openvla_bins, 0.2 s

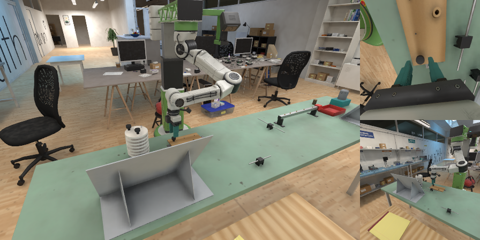R -35 74 1068, 0 89 46, 44 41 -80, 42. Base. Camera 616, 0 -89 -45

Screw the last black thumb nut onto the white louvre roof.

127 138 132 128 128 128 115 128 128 128
